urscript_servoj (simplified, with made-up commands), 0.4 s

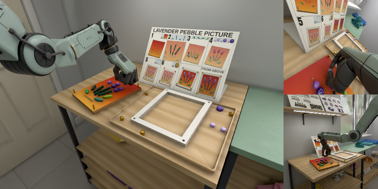R joints -6 27 68 -24 -96 93, 659 -15 47, 1 22 -98, 0 -98 -22, 3, tips 22 39 129, 25 70 131, 8 53 78, -13 51 69. Torso joints 716. Base. Camera 50 -395 416, 77 37 -52, 40 -91 -6
servoj([-0.0975, 0.4694, 1.1874, -0.4248, -1.6829, 1.6265])
rq_move(247)
set_thumb([0.022, 0.039, 0.129])
set_index([0.025, 0.070, 0.131])
set_middle([0.008, 0.053, 0.078])
set_ring([-0.013, 0.051, 0.069])
set_torso([0.716])
set_base([0.000, 0.000, 0.0000])

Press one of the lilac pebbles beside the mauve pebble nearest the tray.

servoj([-0.0971, 0.4768, 1.1322, -0.4190, -1.6497, 1.6414])
rq_move(255)
set_thumb([0.022, 0.044, 0.127])
set_index([0.025, 0.066, 0.128])
